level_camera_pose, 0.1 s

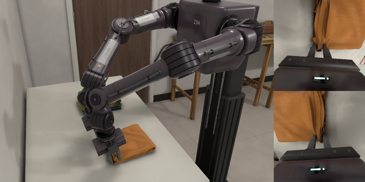R -138 665 885, 24 97 1, -88 23 -41, 23. L -77 665 752, 17 97 17, 89 -23 40, 23. Base. Camera 685, 1 44 90, 100 -1 0
R465666471524597501412523459023 L481666438517597517589477540023 B500500500

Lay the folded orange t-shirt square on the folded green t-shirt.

R466666471524597501412523459020 L481666438517597517589477540021
